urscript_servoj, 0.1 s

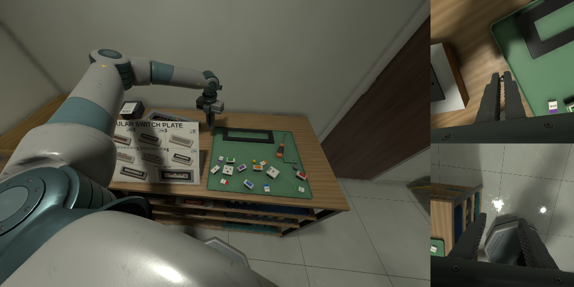R joints 114 89 -107 124 -86 95 -75, 404 -500 244, -1 0 -100, -94 -34 0, 55. L joints 92 46 -110 90 -88 71 46, 650 331 99, 0 0 -100, 6 -100 0, 7. Torso joints 769. Base. Head 27 50. Camera 124 34 670, 57 29 -77, 45 -89 0
servoj([1.9813, 1.5538, -1.8649, 2.1689, -1.4977, 1.6640, -1.3010]) # right
rq_move(146) # right
servoj([1.6091, 0.8039, -1.9214, 1.5639, -1.5410, 1.2430, 0.8099]) # left
rq_move(240) # left
set_torso([0.769])
set_base([0.000, 0.000, 0.0000])
set_head([0.4713, 0.8712])

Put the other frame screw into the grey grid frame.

servoj([1.9795, 1.5533, -1.8666, 2.1691, -1.5000, 1.6619, -1.3007]) # right
servoj([1.6142, 0.9251, -1.9360, 1.5142, -1.5271, 1.2463, 1.0644]) # left
rq_move(255) # left
